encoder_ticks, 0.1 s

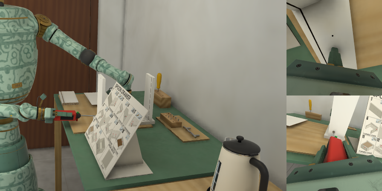R joints 4 5 -49 86 -60 3 -145, 375 125 62, 62 77 -13, 74 -52 43, 55. L joints 57 30 -53 48 85 -95 62, 562 348 39, 0 0 -100, -38 92 0, 0. Torso joints 394. Base. Camera 1474 -1002 644, -49 83 -28, 85 52 7
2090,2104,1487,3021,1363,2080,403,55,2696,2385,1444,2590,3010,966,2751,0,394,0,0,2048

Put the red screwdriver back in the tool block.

2134,2210,1388,3119,1433,1974,477,45,2691,2376,1442,2571,3006,979,2738,0,394,0,0,2048
